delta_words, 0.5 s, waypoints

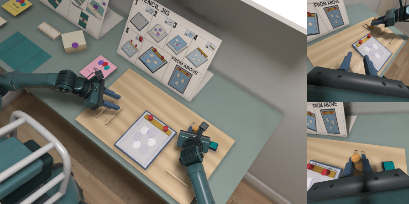R 201 1089 524, 20 64 75, 97 0 -25, 23. L -100 1015 603, 77 64 0, 0 0 -100, 36. Base. Camera 1151, 3 86 51, 100 -4 0

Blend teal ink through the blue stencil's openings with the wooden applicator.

R up 9 tipaway 0 close 14 B500500500
